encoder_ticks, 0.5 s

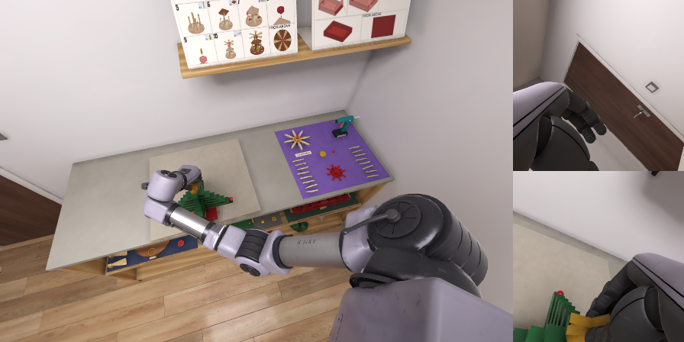R joints 32 -12 65 -45 -86 72, 605 -259 300, 0 0 -100, 38 -93 0, 8, tips 12 34 125, 21 54 126, 5 59 126, -12 43 56, -28 40 51. L joints -14 9 135 0 -40 0, 478 295 445, 69 8 -72, -73 12 -67, 42, tips 15 -18 124, 23 -76 125, 5 -75 125, -13 -76 122, -34 -76 109. Torso joints 745. Base. Head -60 58. Camera 194 -60 994, 27 -47 -84, -87 -50 0
2410,1909,2792,1531,1068,2864,8,12,34,125,21,54,126,5,59,126,-12,43,56,-28,40,51,1887,2146,3581,2047,1588,2050,42,15,-18,124,23,-76,125,5,-75,125,-13,-76,122,-34,-76,109,745,0,0,2048,1363,2704

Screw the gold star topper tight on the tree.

2372,1917,2916,1592,1105,2650,20,13,27,124,22,61,124,5,67,125,-12,42,58,-28,40,53,1887,2146,3581,2047,1589,2050,42,15,-18,124,23,-75,125,5,-75,125,-14,-76,122,-34,-76,109,745,0,0,2048,1363,2704
